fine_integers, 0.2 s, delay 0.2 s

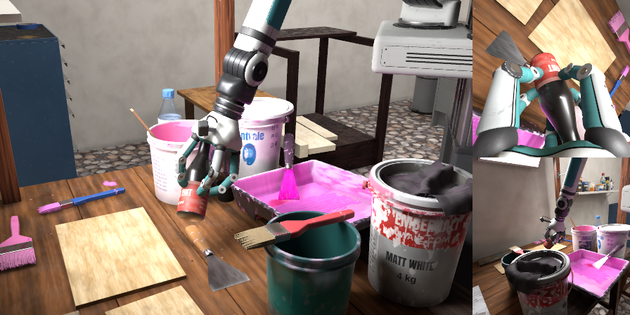R 466 479 138, 29 34 -90, 58 -81 -12, 57, tips 0 -35 145, 30 -9 145, 22 30 146, -22 29 146, -29 -10 144. Camera 125 1273 544, 29 -88 -38, -95 -31 0
46585,47926,13766,-27173,-8392,-5607,5673,0,-3494,14483,3032,-940,14457,2236,2968,14599,-2239,2945,14582,-2943,-966,14444

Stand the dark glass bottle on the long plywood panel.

49556,50118,13252,-26218,-13824,-6458,4181,0,-1024,13370,-157,-76,12599,-196,-93,12499,269,-50,12479,62,36,12731
